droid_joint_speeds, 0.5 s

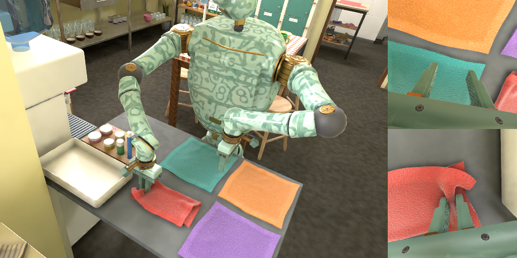R joints 87 11 -107 65 109 -78 79, 557 -72 18, 1 1 -100, -1 -100 -1, 13. L joints 101 37 -118 131 -132 82 -16, 340 139 91, 0 0 -100, 100 -1 0, 49. Torso joints 280. Base. Camera 1133 364 816, -74 -35 -58, -49 86 11

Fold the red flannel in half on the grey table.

[0.01, 0.00, 0.00, 0.01, 0.01, -0.01, 0.01, 0.95, 0.00, 0.00, 0.00, 0.00, 0.00, 0.00, 0.00, 0.55, 0.000, 0.000, 0.000, 0.000]
